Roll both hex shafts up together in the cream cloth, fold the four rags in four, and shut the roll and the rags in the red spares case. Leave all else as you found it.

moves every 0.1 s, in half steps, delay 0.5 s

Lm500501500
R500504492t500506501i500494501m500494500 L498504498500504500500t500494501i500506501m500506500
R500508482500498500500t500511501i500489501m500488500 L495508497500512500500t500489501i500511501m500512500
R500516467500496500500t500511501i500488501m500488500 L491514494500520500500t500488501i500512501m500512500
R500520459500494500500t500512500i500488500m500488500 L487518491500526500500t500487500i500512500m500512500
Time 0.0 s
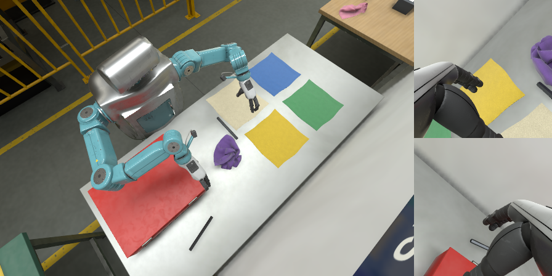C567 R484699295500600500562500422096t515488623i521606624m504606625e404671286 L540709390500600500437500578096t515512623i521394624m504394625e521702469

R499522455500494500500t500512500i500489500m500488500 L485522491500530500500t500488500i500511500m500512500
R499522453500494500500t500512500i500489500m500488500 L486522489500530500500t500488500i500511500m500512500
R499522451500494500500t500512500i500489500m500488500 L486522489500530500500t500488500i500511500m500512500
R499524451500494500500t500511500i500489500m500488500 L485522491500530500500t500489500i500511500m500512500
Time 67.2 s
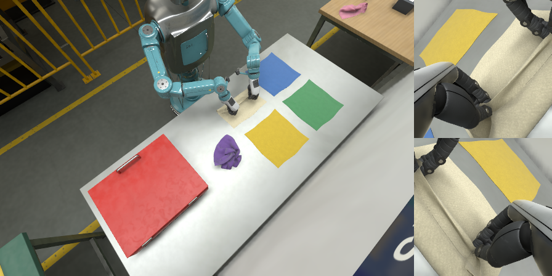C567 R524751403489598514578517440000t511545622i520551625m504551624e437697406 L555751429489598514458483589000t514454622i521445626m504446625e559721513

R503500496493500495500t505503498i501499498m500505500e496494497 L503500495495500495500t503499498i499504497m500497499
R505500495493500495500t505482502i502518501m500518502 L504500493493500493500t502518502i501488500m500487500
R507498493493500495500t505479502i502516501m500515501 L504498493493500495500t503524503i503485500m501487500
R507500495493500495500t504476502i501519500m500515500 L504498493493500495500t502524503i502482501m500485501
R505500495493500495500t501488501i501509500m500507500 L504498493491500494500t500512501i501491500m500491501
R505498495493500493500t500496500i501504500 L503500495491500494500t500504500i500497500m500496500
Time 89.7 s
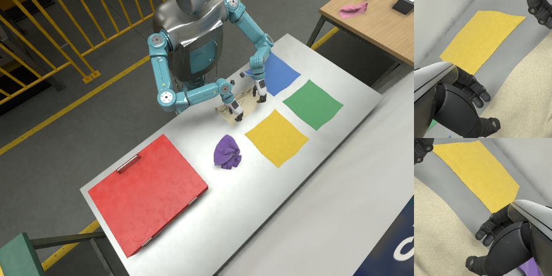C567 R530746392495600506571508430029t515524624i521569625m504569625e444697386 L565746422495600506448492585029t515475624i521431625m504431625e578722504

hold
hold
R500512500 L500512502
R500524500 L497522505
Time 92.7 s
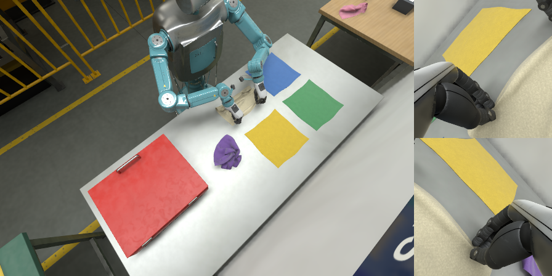C567 R532753389499600502570502429001t515538624i521555626m504554625e443701387 L566753421499600502446498584000t515460625i522446626m505447625e577725507

R498508500t503526489i497482493m501492496 Lt504465484i497524488m501512494
Rt505532484i497478489m501489494 Lt504469486
Li496522489m499510495
Ri497483491
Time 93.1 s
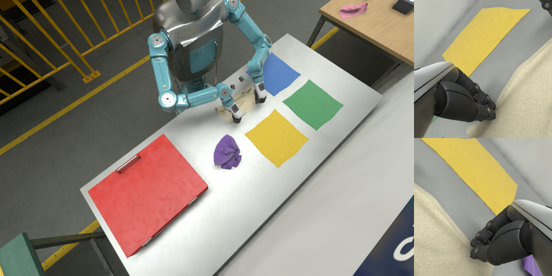C567 R531753390498600502570502429000t515540625i522552626m504548626e444701387 L566753421499600502446498584000t515459626i522449626m504450626e577725507

Lt505471486
Rt506525487
hold
R498500500 L500500500
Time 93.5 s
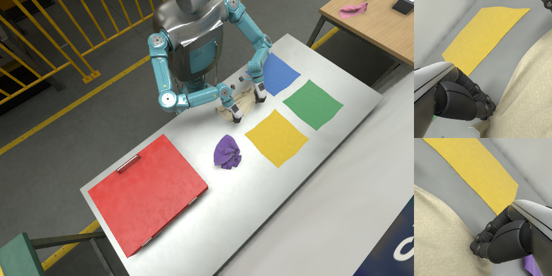C567 R531753390498600502570503429000t513547623i521545624m503546624e444701387 L566753421499600502446498584000t514452624i522451625m503455624e577725507

R498496500 L500494500
R500488500e500486498 L500486502
R497480504 L497480504
R495478507 L497478505
R495478507 L495478507
R492476509 L492478509
R489476512t502495502i500503501m502503501 L489476512
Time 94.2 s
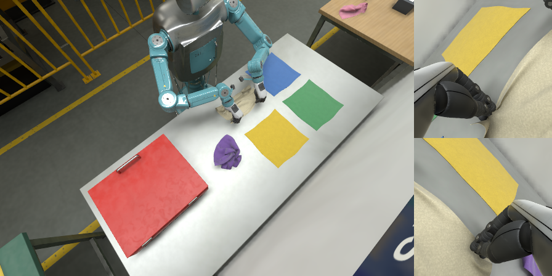C567 R531753390498600502570503429000t513548622i521546624m502547624e443701387 L566753421499600502446497584000t513451624i522452625m503455624e577725507

R492482511i500504501m502504501 L491482513
R497492505 Lt502504500i499498500m501495501
Rt503509497i498493497m501497498 L498498500t502505500
Rt502508496i499493497m500497498 Lt501505500i500499500
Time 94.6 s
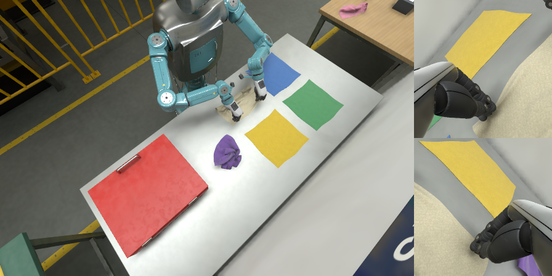C567 R530748391498600502570503429000t513548622i521546624m502547624e443698387 L565748422499600502446498584000t513451624i522452625m503455624e577724507

Rt501501499i500497499m499500500 L500500500t500502499i500503499
Rt501498500i500499500m499501501 Lt500500499
Ri500499500 Lm499498501
Rt501498500i500499500
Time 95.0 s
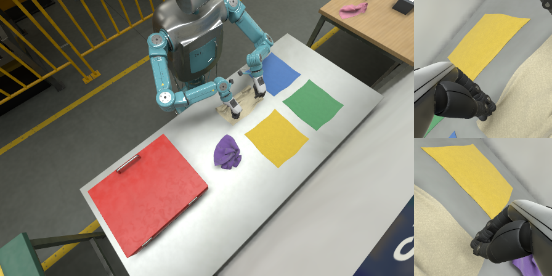C567 R529745393498600502570503429000t513546623i522551626m504550625e442697386 L564745424499600502446498584000t513452624i522450626m503454624e578723507

Rm500501500 Lt501500499
hold
Rt500499500i500500499 Lt501500500m499497502
hold
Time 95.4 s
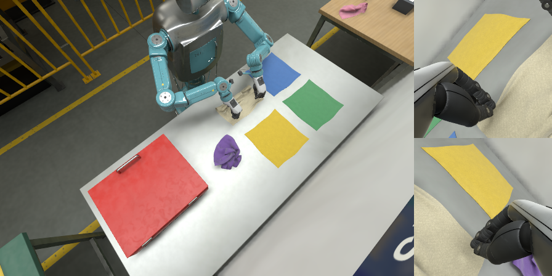C567 R529745393498600502570503429000t513546623i522551626m503550625e442697386 L564745424499600502446497584000t514454623i523448626m504452624e578723507

hold
Rm499501501 Lt501500500i500501500
Rt500500499i502504501m499501500 Li501501500
R500500500500492500500t500492501i502510503m499507502 L500500500500508500500t501507501i501494501m500493501
R500500498500484500500t500477502i503523504m499519503 L502500500500518500500t500522502i502481503m499481502e514492513
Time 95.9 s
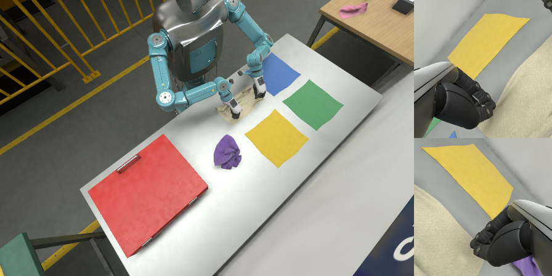C567 R529745393498600502570503429000t513545622i522550625m503550625e442697386 L564745424499600502446497584000t514455622i523449626m503451625e578723507

R501502496500474498500t501468501i502534502m500528501 L504502501498526500500t500532501i500470501m500470501
R501502496500468498500t501473499i500523499m500520499 L506502501498532500500t500527500m501479500
R501502496500464500500t501485499i499516497m502513498 L504502499500536502500i498483498m502487498
R501502496500464500500t501494500i498507498m502507499 L506502499500536502500i498494498m501494498
R501504494500464498500i498503499e483488495 L506504501500536500500m501496499
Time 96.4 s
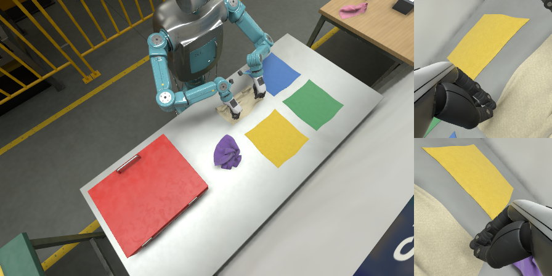C567 R529745393498600502572503430000t512543622i523550626m502553626e442697386 L564745424499600502448497585000t514457623i524448626m502448626e578723507

R501502496500464498500t501500500m501502499 L506504501500536500500t501500500
R501502496500464500500t501501500 L506502501500536500500
R501504496500464500500 L506502501498536500500t501499501i499501500
R501504496500464500500i499500500 L504502501498536500500
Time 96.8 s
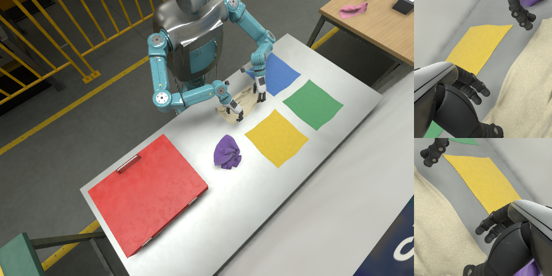C567 R529745392498600501585503448053t513511623i524580627m502579627e438696385 L565745424499600502468498595053t514488624i524418627m503421627e581721511

R501502496500464500500t501501501i499499499 L506502499500536500500
R503500495500464498500m500499500 L506502499500536500500
R503502495500464498500 L506502501500536502500
R501504496500462500500 L506502501500536502500
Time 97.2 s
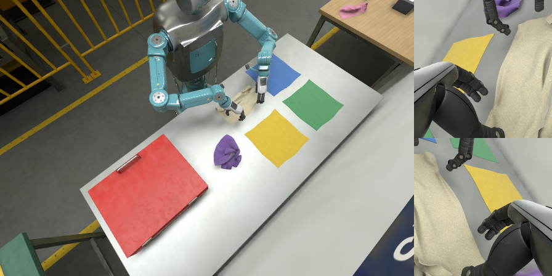C567 R529746391498600501596502472058t514510624i522583626m504583626e435694384 L566746424500600502494498600058t515489624i522417626m504417626e584719514

R501502496500462500500 L506502501500536500500
R501502496500464500500 L504502501500538500500
R501504496500464500500 L504504501500538500500
R501504496500464500500 L506504499500536500500
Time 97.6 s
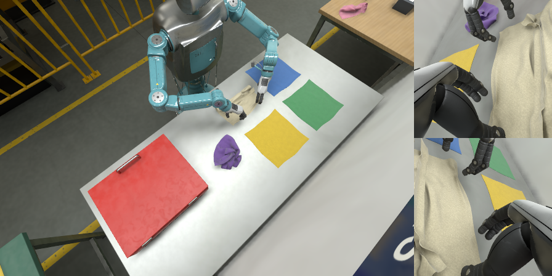C567 R530746390498600500600502498057t515511624i521582625m504583625e434694384 L567746424501600501521498598057t515489625i521417626m504417626e585717515

R503502496500464500500 L506502499500536500500
R503502496500464500500 L504502501500536500500
R501502496500464500500 L504502501498534500500
R501502496500470500500e524498505 L504502501498528500500
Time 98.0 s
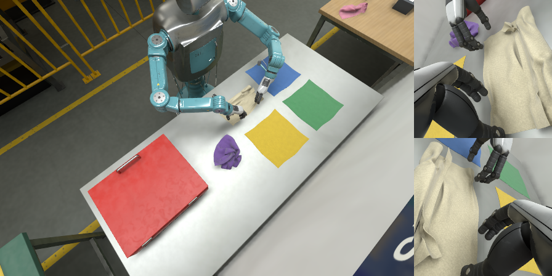C567 R530747389499600500597501525056t515511625i521582625m504582625e436695385 L568747425500600501546499589057t515489625i521418626m504417626e586716513

R500502498500480500500 L504502501500520500500
hold
R500500500500498500500
hold
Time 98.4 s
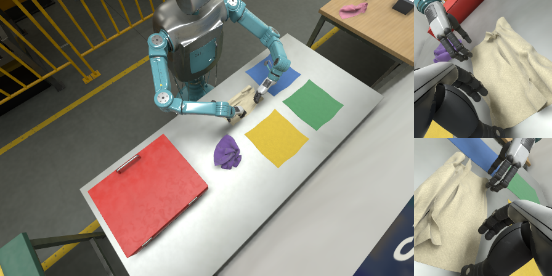C567 R530747389499600500587501549056t515511625i521582625m504582625e441697386 L569747425500600501568499573057t515489625i521418626m504417626e585714509

hold
R502510500 L496510497
R504520501 L493520496
R502522500 L493524496
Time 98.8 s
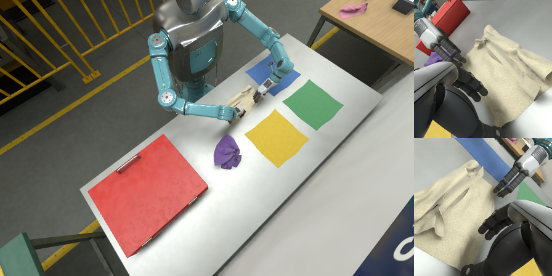C567 R530748388499600500578501562056t515511625i521582625m504582625e445697386 L570747425500600500578500562057t515489625i521418626m504417626e584713506

R500520500 L495520497
R500516500 L496514497
R500512500 L498512500
R500506500 L500508500
R500508500m500501500 L500506500
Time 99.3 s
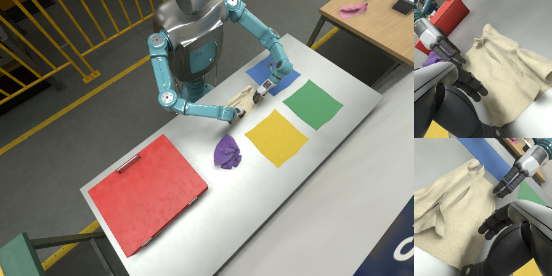C567 R531750388499600500578501562056t515511625i521582625m504582625e445698387 L569749425500600500578500563057t515489625i521418626m504417626e584714506

hold
Lm500501500
Rm500502501 Li500500499
R498506500
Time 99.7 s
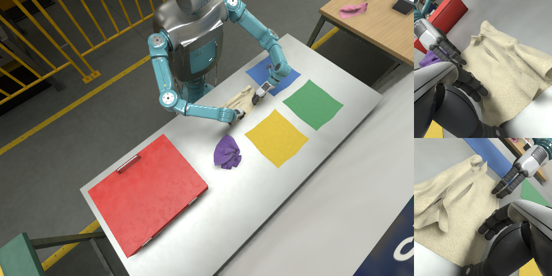C567 R531753388499600500578501562056t515511625i521582625m504582625e446699387 L568753424500600500578500563057t515489625i521418626m504417626e583715506

hold
R500506500t500505500i500495501m500496501 Lt500496499i500505500m500505500
R502506502 L498504498
Ri500495500m500495500 Lt500495500i500505501
R502508502t500504500i500494500m500495500 L498504498t500496500i500505500m500504500
R502508502t500504500i500494500m500495500 L498504498t500496500m500504500
R502508502t500504500i500494500m500495500 L496504497t500496500i500505500m500505500
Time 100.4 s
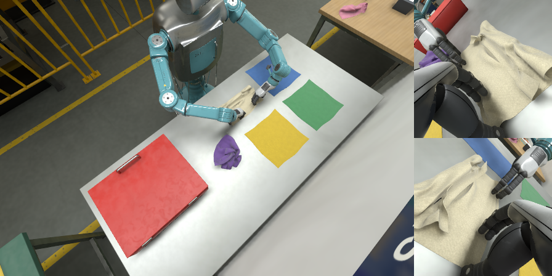C567 R531753388500600500578500562056t515511625i521582625m504582625e446700387 L568753424500600500578500563056t515489625i521418625m504418625e583715506

R502508500t500504500i500493500m500495500 L496504497t500496500i500504500
R502508500t499504500i500493500m500495500 L498504498t500496500i500505500m500504500
R500508502t499505500i500493500m500495500 L498504498t500496500i500505500m500505500
R500508502t500505500i500492499m500495500 L496504497t500496500i500505500
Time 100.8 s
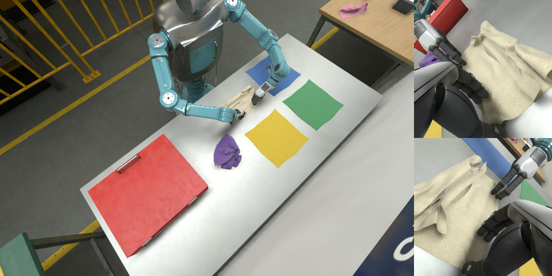C567 R532753389500600500578500562045t516516625i521576626m504576625e446700387 L567753423500600500578500563045t515483624i521424625m504423625e583715506

R500508500t500505500i500491499m500495500 L496504497t500496500i500505500m500505500
R500508500t500505500m500495500 L498504498t499496500i500505500m500505500
R500508500t500505500i500493500m500495500 L498506498t499496500i500505500m500505500
R502508500t500506500i500492499m500495500 L498506498t500496500i500506500m500505500
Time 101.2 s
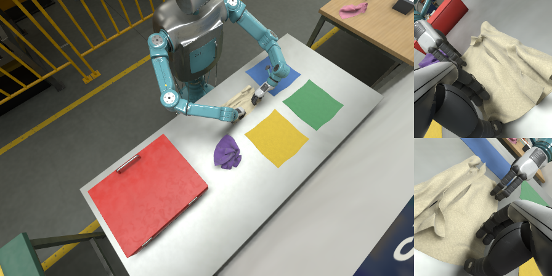C567 R533753390500600500578500562035t515521625i521572626m504570625e447700388 L567753423500600500578500563036t516479624i521428625m504428625e582716505

R502508500t500505500i500492499m500495500 L498506498t500496500i500506500m500505500
R500508500t500506500i500491499m500495500 L498506498t500496500i500506500m500505500
R500508500t500506500m500495500 L498506498t500496500i500507499m500505500
R500508500t500506500i499498499m500495500 L498506498t500496500i500508499m500505500
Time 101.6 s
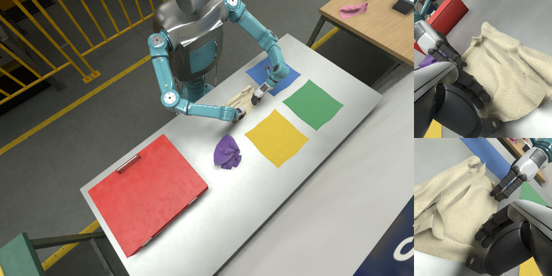C567 R533753390500600500578500562024t515527625i521567626m504564625e448700388 L566753422500600500578500563027t515475624i521432626m504434625e582716504

R500508500t500506500m500495500 L500506498t500496500i500502499m500505500
R502508500t500506499m500495500 L500506498t500496500m500505500
R502508502t500507500m500495500 Lt500496500m500505500
Rt500507500m500494500 Lt500495500m500505500
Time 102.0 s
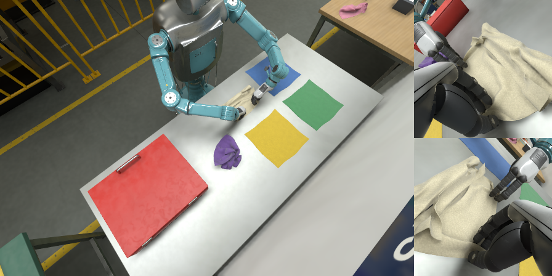C567 R534752391500600500578500562011t515533625i522561626m504558625e448700388 L565753421500600500578500563017t515470624i521437626m504440625e582716504

Rt500507499 Lt500495500m500506500
Rt500509497i500496499m500497498 Lt500495500m500501500
Rt501522492i500487496m500491495 L502506500502500498500t500494499
R498510498t503531487i499481493m501488494 Lt499494500
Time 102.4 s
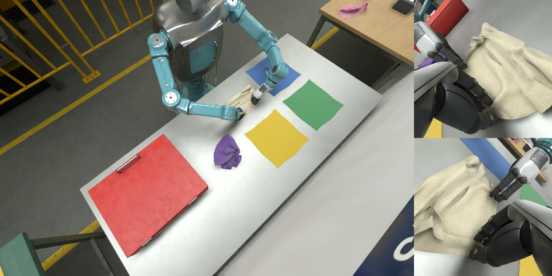C567 R535753391500600500578500562002t515539625i521561626m504552626e449700388 L564753421500600500578500563008t515466624i521440625m504446625e581716503

Rt503534484i499481492m502486493 Lt499494499
hold
Lt500496499m500502499
Rm502491495 Lt501489496i500507498m501505498
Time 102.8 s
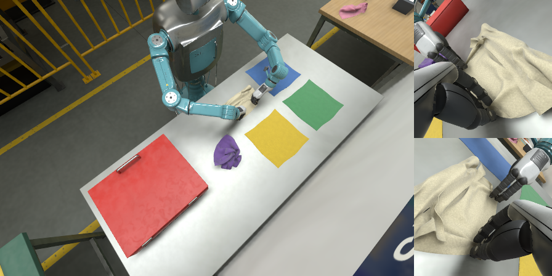C567 R535752392500600500578500562000t516542625i521559625m504551626e449700388 L564753421500600500578500562002t516461625i521440625m504448626e581716503

Lt502478490i499513495m501509496
Lt503471485i499518493m501512494
Li499517493m501511494
hold
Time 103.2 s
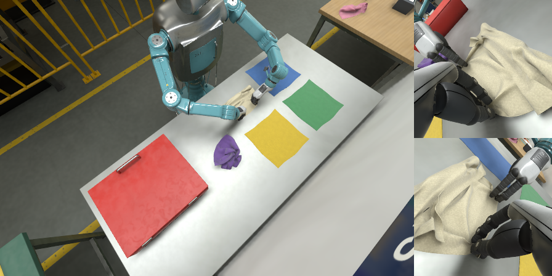C567 R535753392500600500578500562000t518546625i525557625m503544623e449700388 L564753421501600500578499562000t515458625i521439625m504447626e581715503

hold
hold
R498500500 L500498502
R496492501 L499492504500500500500
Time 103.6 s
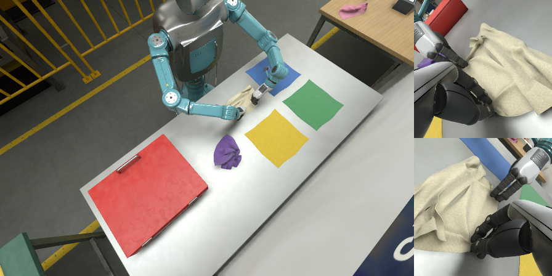C567 R535753392500600500578500562000t519547624i526557625m506543623e449700388 L564753421501600500578499562000t516455624i521441625m504449625e581715503

R493480505496500497500 L499482506496500497500e510490510
R492468511493500495500 L494472509493500495500
R487460516489500492500e468474488 L489466514489500492500
R484456521486498489500 L484464519488500489500
R475454532484498487500 L481464525484500489500
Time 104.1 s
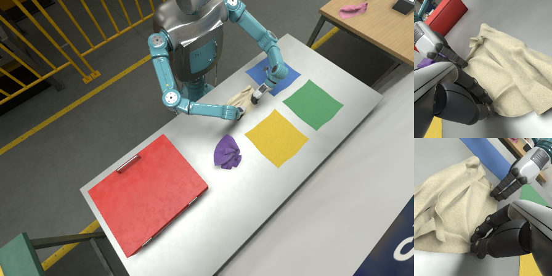C567 R535752392499600500578501562000t519547624i526557625m506543623e449700388 L564752421501600501578499562000t517455624i521441625m505449625e581715503

R470456539482500486500 L476468530482500486500
R462462546482500486500 L473472535482500486500
R462468548484500487500 L473478535482500486500
R475482534491500492500 L481488525489500492500
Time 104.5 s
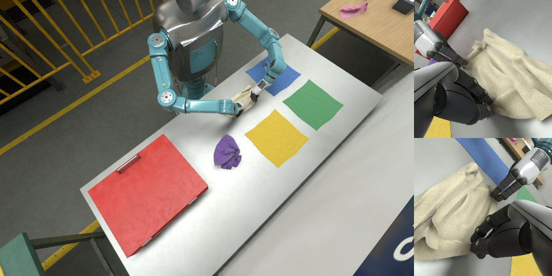C567 R533745394504600494578501562000t519547624i526557625m506543623e444696386 L563746423506600495578499562000t517455624i521441625m505449625e584714506

R489494512496500497500
R500500500
hold
hold
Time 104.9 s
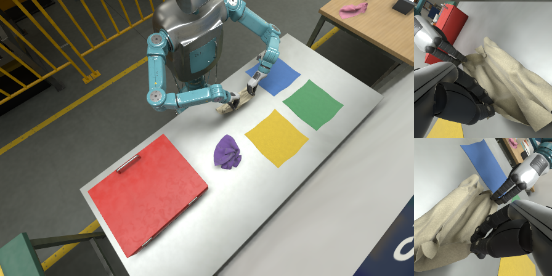C567 R526736402514597481578501562000t519547624i526557625m506543623e433692384 L558740429516597482578499563000t517455624i521441625m505449625e587714515

hold
R484500519496500497500 L487500516495500497500
R468500539491500494500 L475502532491500492500
R460506549487498491500 L470508541489500492500
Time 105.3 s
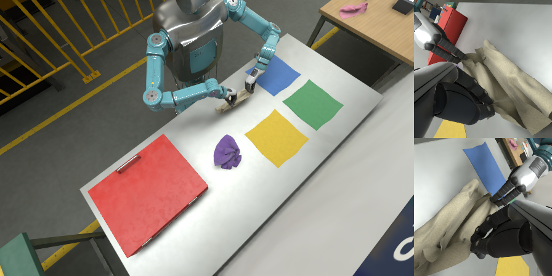C567 R524735405516596478579501562000t519547624i526557625m506543623e429691384 L556739431518596479578499563000t517455624i521441625m505449625e587714519

R462516548489498492500e467506502 L470514539489500492500
R464526546491500492500e473512503 L472520537491500492500
R465532544493500493500 L473524533491500494500
R468538540495500495500 L476528530495500497500
R473540535496500497500 L479528526496500497500
